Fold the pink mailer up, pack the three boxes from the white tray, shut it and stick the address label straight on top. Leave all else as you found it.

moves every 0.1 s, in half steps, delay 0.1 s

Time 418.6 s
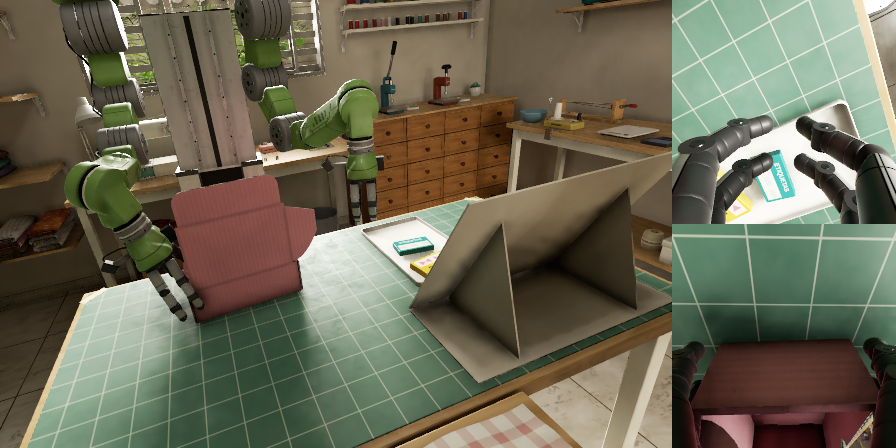C524 R410599410532594514461500592126t519426647i518574646m482578644r482424645e364537474 L501585457501600499516501599018t518517647i518483646m482483646r482517647e458545516

Rm500455510 L398496452503562501500
Rr500542509 L398500447501562502500
L398500447499562503500
L399498445499562503500
Rm500456510 L398500445501562502500
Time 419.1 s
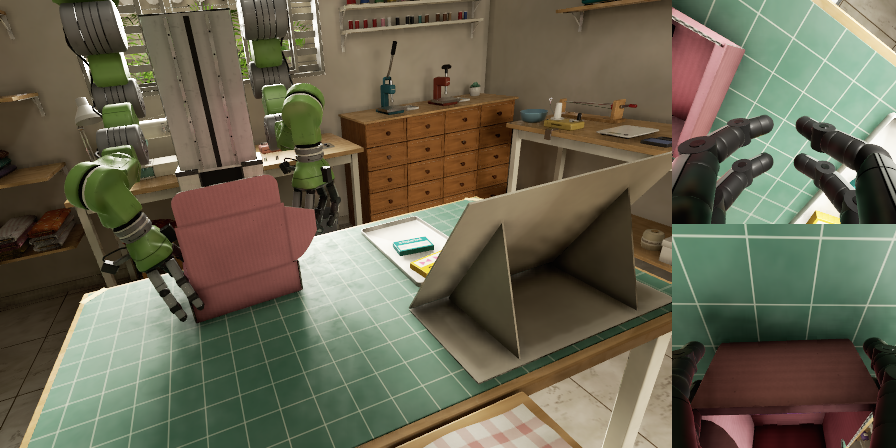C524 R410599410532594514461500592126t519426647i518574646m482578644r482424645e364537474 L474584444501600500566499575018t518517647i518483646m482483646r482517647e453544516

L398500445501560502500
L396498448499550503500
Rr500543509 L395498451498532501500
L396500452498516501500
L396500452
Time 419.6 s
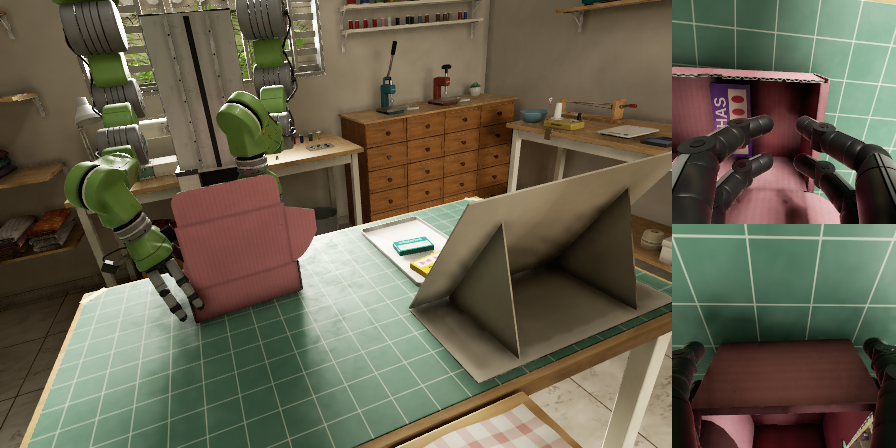C524 R410599410532594514461500592126t519426647i518574646m482578644r482424645e364537474 L447584431501600501591498541018t518517647i518483646m482483646r482517647e449542505

Rm500457511 L417498464
L458498483
L489500498499500503500
Rr500543508 L500498500
Rm500455511
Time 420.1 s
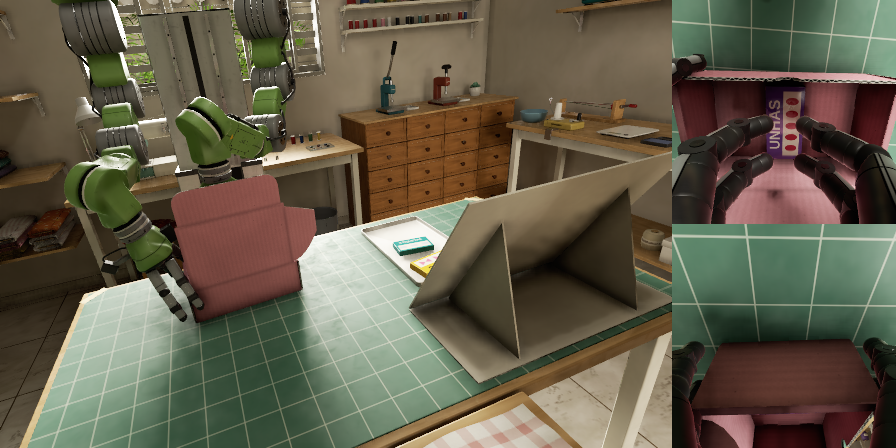C524 R410599410532594514461500592126t519426647i518574646m482580643r482424646e364537474 L433584425501600500592499540018t518517647i518483646m482483646r482517647e444541498

L524500513t500505500i500494500m500495500r500505500
L566504536t500511500i500489500m500489500r500511500
Rm500454511r500541508 L595508553500496500500t500516500i500484500m500484500r500516500
R497518510496500501500r500540508 L607508555500492500500t500517500i500482500m500482500r500518500
L609506550500480500500t500517500i500482500m500482500r500518500
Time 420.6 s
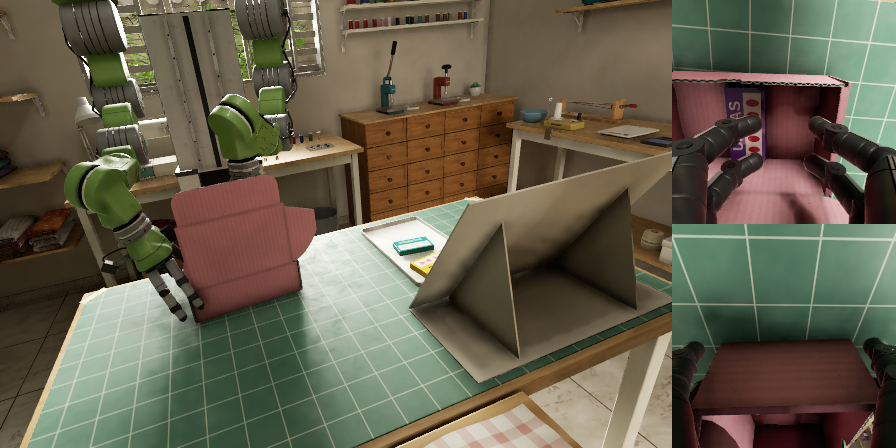C524 R410599410532594514461500592126t519426647i518574646m482580643r482426646e364537474 L448585432500600499591500542043t518530647i518471647m482471647r482529647e448543505

L612504540502462499500m500487500
Rm500454511r500539509 L614502533501448497500
L615502529501438497500e520498503
Rr500539509 L616500528501436497500e523496498
Rm500453510 L618498528501434497500e526498491
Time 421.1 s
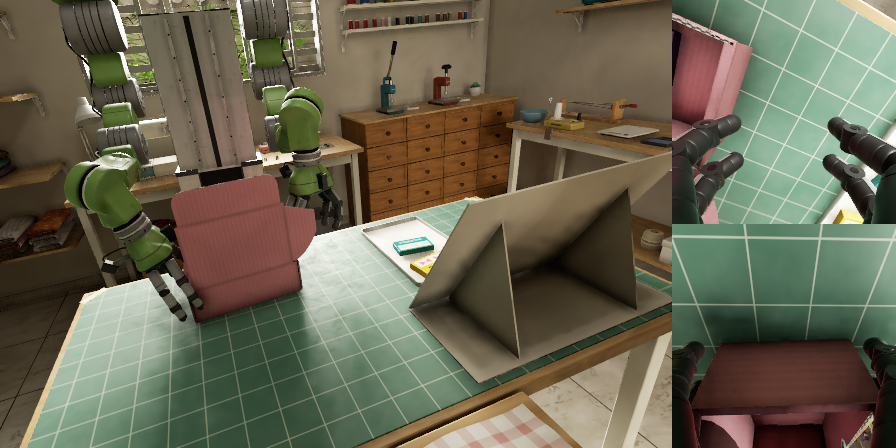C524 R410599410532594514461500592126t519426647i518574646m482580644r482424645e364537474 L478586442499600499566501575072t518544647i518456647m482456647r482544647e454544512

L616500528502434499500e533498484
L616500526502434499500
L618498526501434497500
Rm500455510 L618498526501434497500
L618498526499434498500
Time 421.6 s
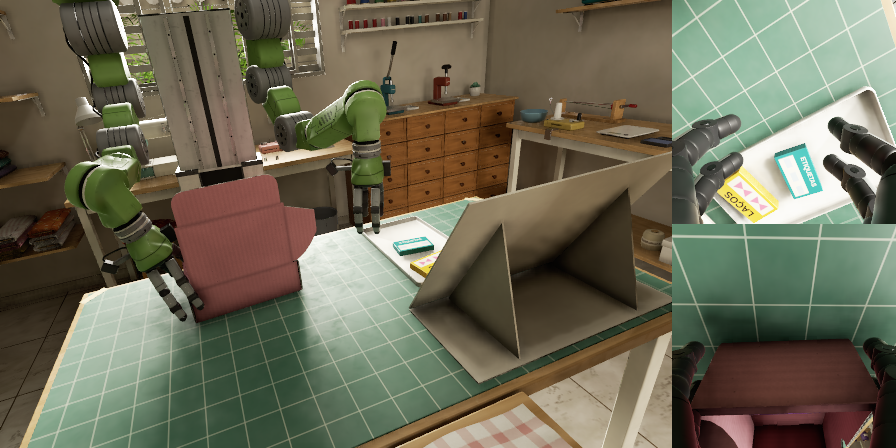C524 R410599410532594514461500592126t519426647i518574646m482578644r482424645e364537474 L506586448499600500518500598072t518544647i518456647m482456647r482544647e463544509

Rm500456510 L618498526499434498500
L590498521501450497500
L545498512501474497500
hold
Rm500457510
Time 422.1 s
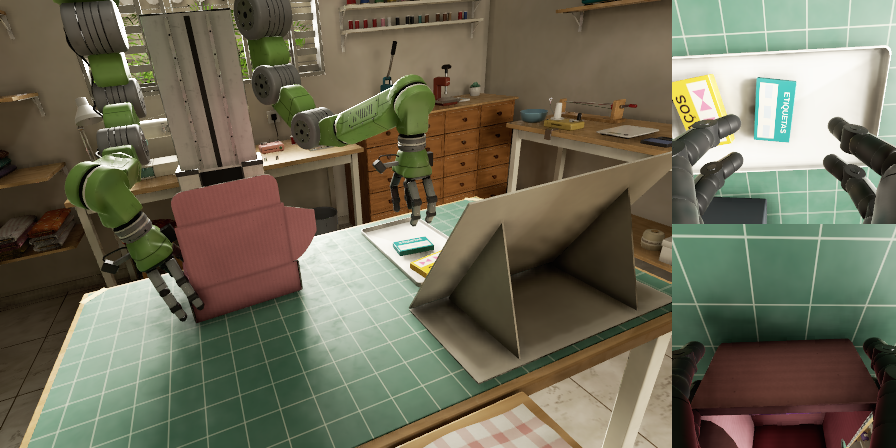C524 R410599410532594514461500592126t519426647i518574646m482578644r482424645e364537474 L531586454499600500472500596072t518544647i518456647m482456647r482544647e476542504

hold
hold
L497524492500506500500t500498500i500503500m500503500r500497500
Rm500458511r500542509 L498548488500510500500i500504500m500504500r500496500
L497556486499510498500t500491499i500514499m500514499r500486499
